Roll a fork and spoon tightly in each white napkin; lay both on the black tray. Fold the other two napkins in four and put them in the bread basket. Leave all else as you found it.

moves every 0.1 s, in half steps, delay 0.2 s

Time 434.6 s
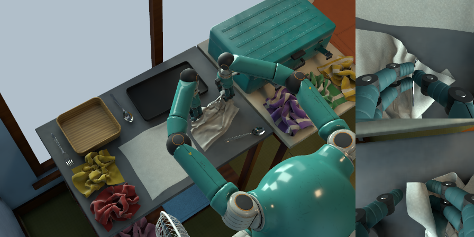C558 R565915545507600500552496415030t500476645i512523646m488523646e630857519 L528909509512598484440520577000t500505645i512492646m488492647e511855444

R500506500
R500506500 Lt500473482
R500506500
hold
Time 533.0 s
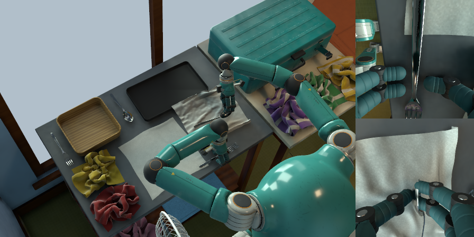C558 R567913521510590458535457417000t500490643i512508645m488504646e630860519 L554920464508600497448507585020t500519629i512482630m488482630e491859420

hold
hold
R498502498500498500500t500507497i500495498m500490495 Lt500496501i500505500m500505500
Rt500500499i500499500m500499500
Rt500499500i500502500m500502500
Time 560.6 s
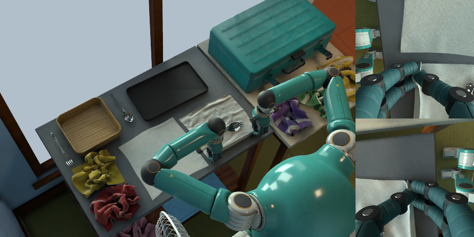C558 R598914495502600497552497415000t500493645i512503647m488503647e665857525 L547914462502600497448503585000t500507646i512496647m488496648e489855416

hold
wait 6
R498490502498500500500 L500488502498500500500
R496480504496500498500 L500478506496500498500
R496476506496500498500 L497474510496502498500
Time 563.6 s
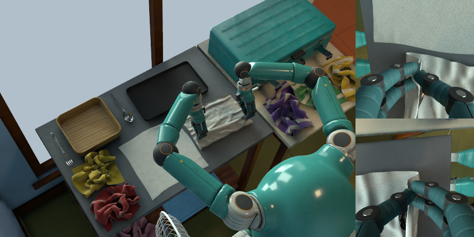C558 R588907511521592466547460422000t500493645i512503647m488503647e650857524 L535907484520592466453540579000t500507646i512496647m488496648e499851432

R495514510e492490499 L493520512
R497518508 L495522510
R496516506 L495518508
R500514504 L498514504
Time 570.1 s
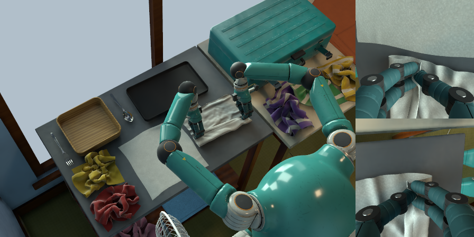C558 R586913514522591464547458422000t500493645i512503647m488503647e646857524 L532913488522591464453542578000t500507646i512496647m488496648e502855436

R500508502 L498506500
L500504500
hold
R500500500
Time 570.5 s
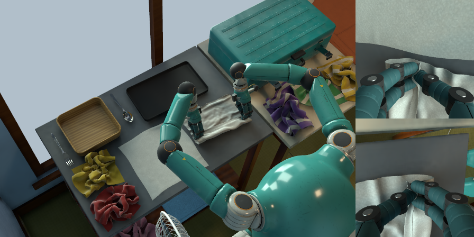C558 R586914515522591464547458422000t500493645i512503647m488503647e646858524 L532915488522590464453543577000t500507646i512496647m488496648e503856436

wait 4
Rt500525485i500480489m500480489 Lt500473484i500520489m500522488
Rt500515491i500489493m500489493 Lt500483490i500511493m500512492
Rt500499497i500505498m500505498 L500498500t500501497i500496498m500496497
R500498500t500488500i500515500m500515500 Lt500512499i500486499m500486499
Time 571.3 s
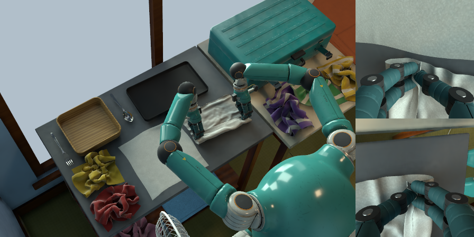C558 R586914515522591464547458422000t500493645i512503647m488503647e646858524 L532915488522590464453543577000t500507646i512496647m488496648e503856436

R498498502t500486501i500516500m500517500 L500496500t500515501i500485500m500485500
R498496502t500486502i500514501m500515501 L500496500502502500500t500514502m500486501
R498494502t500494501i500506501m500506501 L498492502t500506501i500494501m500494501
R498490502t500499500 L498490504t500501500i500499500
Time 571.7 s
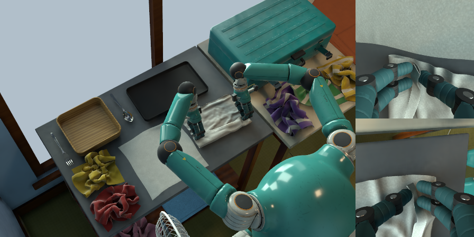C558 R586914515522591464547458422011t500485645i512514646m488513646e646858524 L532914488522590463453543577012t500515645i512486646m488487646e503856436

R496486502m500499500 L498486504
R494484504i500499500 L498482506m500501500
R494482506 L495480508t500499500
R493482508 L495482510
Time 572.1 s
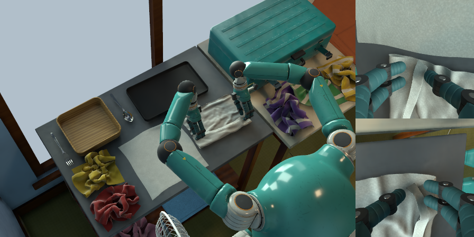C558 R586912515522591464547458422023t500479645i512520647m488520647e645857523 L532912488521591464453542578023t500521646i512480647m488480647e503855436

R491482509506498502500 L495484510504500502500
R485482513512498505500 L493484512510500505500
R481482517514500505500 L489482515513500507500
R478482520516500505500 L486482519513500509500
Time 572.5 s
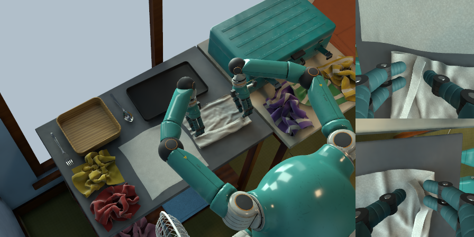C558 R584908517522591465547459422022t500480645i512519647m488519646e644855523 L531909490521591465453541578022t500520646i512480646m488481647e504853437

R476482522516498505500 L484484523513500509500
R476484524516498505500 L486486523513500507500
R476488526516500505500e482480497 L484488523513500507500
R480494527514500505500 L486492521513500509500
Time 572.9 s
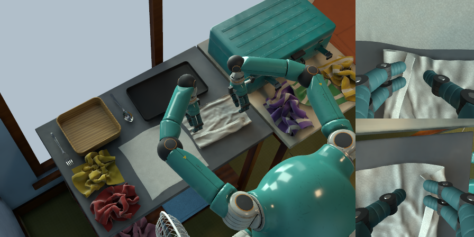C558 R579904521518595476549470419022t500480645i512519647m488519646e641852523 L528905494516595474451530582022t500520646i512481646m488481647e503849436

R482496527512500505500 L486496521512500507500
R484498525510500505500 L486498521510500505500
R484502525510500505500 L486502519508500505500
R484504525510498507500 L488504519508500507500
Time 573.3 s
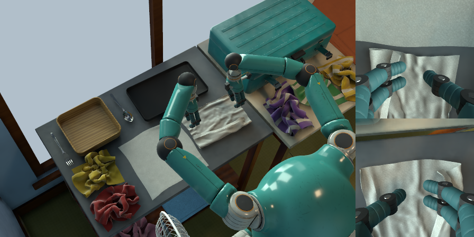C558 R575903527515598485551480416022t500480645i512519647m488519646e638849522 L525903499510598483450520584022t500520646i512481646m488481647e502848436

R484506527508500507500 L488506519510500507500
R486508527508500505500 L488506519510500505500
R486510527510500505500 L486508519508500505500
R486510527510500505500 L489512517508500505500
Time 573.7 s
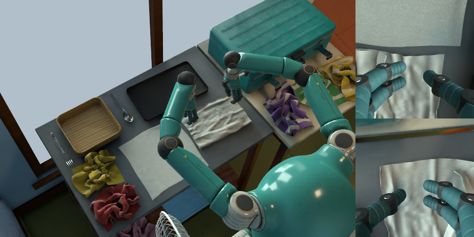C558 R571903533511599491551487415022t500480645i512519647m488519646e637849521 L522904504506599489449512585022t500520646i512481646m488481647e503847437

R488514527508500505500 L488514519510500505500
R488516525508500505500 L489514517508500505500
R493512515 L493510512
R498504506502500502500 L498504504502500502500
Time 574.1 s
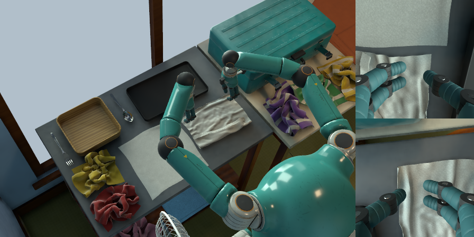C558 R568906539508600498552494415022t500480645i512519647m488519646e635850521 L519906508503600495449505586022t500520646i512481646m488481647e503848437

hold
hold
R500508500 L502508500
R500516502 L502516500
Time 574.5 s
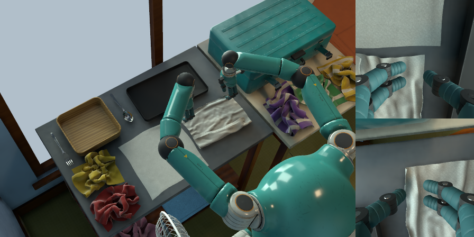C558 R567907541506600500552496415022t500480645i512519647m488519646e635850521 L518907509501600498449503586022t500520646i512481646m488481647e504849437

R500520502500500502500 L502520502
R500520502 L502520502500498500500
R502518502 L502520502
R502518502 L502518502
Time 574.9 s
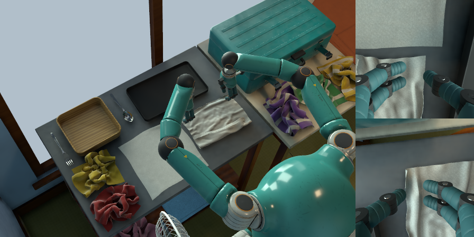C558 R567910541506600500552497415022t500480645i512519647m488519646e635852521 L519910510502600498449503586022t500520646i512481646m488481647e504850437

R500520502500500502500e504502500 L502518502
R500518502 L504518502
R502510502 L502512500
hold
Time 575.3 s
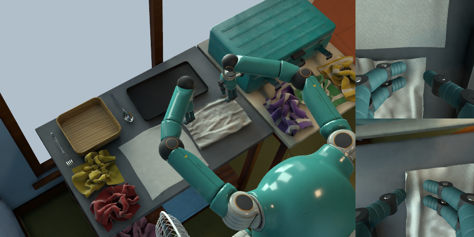C558 R567914542505600500552497415022t500480645i512519647m488519646e635854521 L519914510501600497448503585022t500520646i512481646m488481647e504852438

hold
hold
hold
hold
R500502500 L500502500
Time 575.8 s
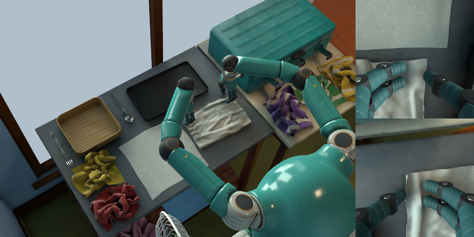C558 R568915542504600500552497415022t500480645i512519647m488519646e636854521 L519916510501600498448503585022t500520646i512481646m488481647e504853438

R500504500 L500504500
R500506498 L500506500
R500506500 L502506500
R500506500 L500506500
R500508500 L500506500
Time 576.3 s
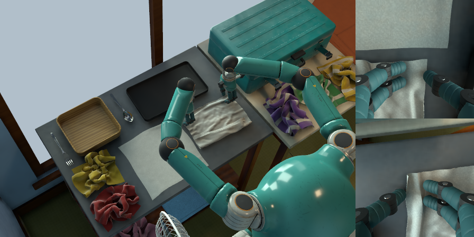C558 R568916542504600500552497415022t500480645i512519647m488519646e636854521 L519917510501600498448503585022t500520646i512481646m488481647e504853438

hold
L500506500
R500508500
Rt500499501
hold
Rt500500501i500498500m500499501 Lt500499500i500501500m500502499
Rt500504501i500494500m500496501 Lt500495500i500505500m500506500
Rt500504500m500495500 Lm500505500
Rt500505500i500494500m500494500 Lt500495500i500505500m500505500
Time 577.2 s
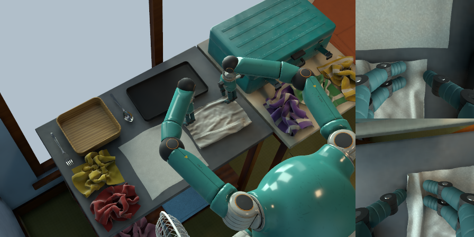C558 R567916542504600500552498414021t500481645i512519647m488519646e636854521 L519917510501600498448502585022t500520645i512481646m488481647e504853438

R502508498t500506500i500494500m500494500 Lt500495500i500505500m500505500
Ri500494500m500495500 Lt500495500i500505500m500505500
Rt500505500i500494500m500495500 Lt500495500i500505500m500505500
Rt500506500i500494500m500494500 Lt500495500i500505500m500505500
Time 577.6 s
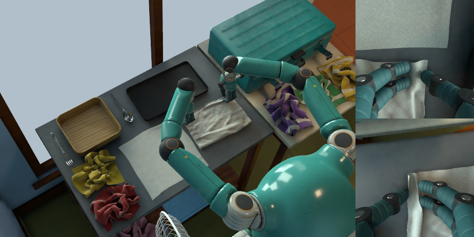C558 R567916542504600500552498414011t500484646i512512647m488513647e636854521 L519917510501600498448502585012t500516646i512486646m488487647e504853438

Rt500506500i500494500m500494500 Lt500495500i500505500m500505500
R502506500t500506500i500494500m500494500 L500508498t500495500i500505500m500505500
Rt500506500i500494500m500494500 Lt500495500i500505500m500505500
Rt500506499i500496499m500494499 Lt500495500i500505500m500505500
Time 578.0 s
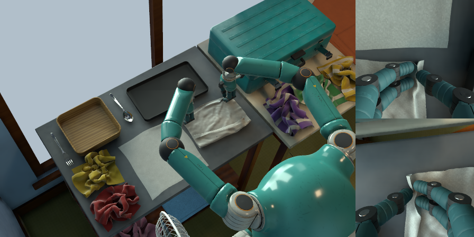C558 R567916542504600500552498415000t500490646i512506647m488508647e636854521 L519917510501600498448502585001t500511646i512491647m488492647e504853438

R500508500t500507499m500495499 L500506500t500495500i500505500m500505500
Rt500509496i500492497m500493497 Lt500494499i500506499
R502508498t500519490i500485492m500485493 Lt500491496i500507497m500507497
R502508498t500527483i500478488m500478488 Lt500481490i500515492m500516492
